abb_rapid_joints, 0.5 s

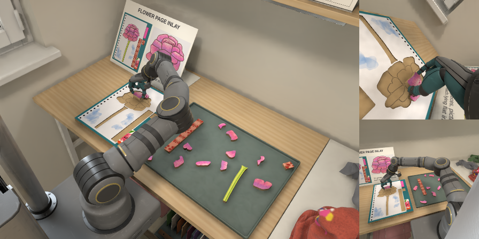R joints 15 76 77 74 -41 58 -56, 480 308 48, -1 1 -100, -18 98 2, 24, tips 13 14 105, 13 65 106, 6 37 59. Torso joints 446. Base. Camera -141 -419 845, 55 44 -71, 64 -77 1
MoveAbsJ [15.3,75.6,77.5,74.1,-41.3,57.8,-55.5], vmax, fine, tool0;
g_MoveTo 24.3;
Set_thumb [12.6,14.2,104.6];
Set_index [12.6,65.2,105.8];
Set_middle [5.6,37.0,58.6];
Set_torso [445.7];
Set_base [0.0,0.0,0.0];

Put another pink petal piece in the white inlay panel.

MoveAbsJ [13.6,75.8,76.7,72.5,-41.8,57.0,-55.4], vmax, fine, tool0;
g_MoveTo 9.6;
Set_thumb [12.6,17.3,104.3];
Set_index [12.9,62.2,105.6];
Set_middle [5.6,37.0,58.5];
Set_base [0.2,-0.1,0.0];
